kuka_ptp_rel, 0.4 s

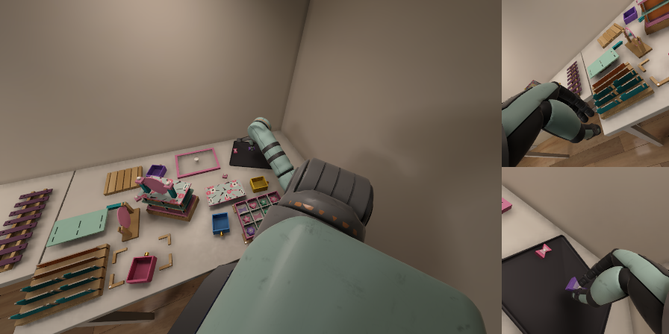R joints 3 32 35 95 39 -93 54, 361 -622 83, 0 0 -100, 58 -81 0, 0, tips 13 30 105, 14 48 105, 5 37 58. L joints 20 15 8 128 80 -136 44, 423 238 195, 0 0 -100, -93 38 0, 14, tips 13 -26 105, 17 -52 106, 3 -52 106. Torso joints 310. Base. Head -59 46. Camera 65 -70 637, 31 -59 -75, -85 -52 5

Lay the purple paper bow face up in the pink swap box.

R: PTP_REL {A1 -6.72, A2 1.91, A3 -0.47, A4 4.39, A5 12.28, A6 5.24, A7 -15.10}
R: GRIP(0.0)
L: GRIP(14.1)
